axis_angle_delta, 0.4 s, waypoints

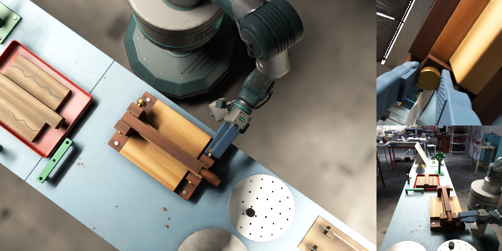R 466 -318 64, 17 -99 0, -27 -5 -96, 28. Base. Camera 437 -390 1314, -6 6 -100, 71 71 0

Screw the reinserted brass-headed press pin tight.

position: 1.3 0.2 0.5; rotation: 0.16 -0.99 0.00 53.1; gripper: 1.9
base: 0.0 0.0 0.0
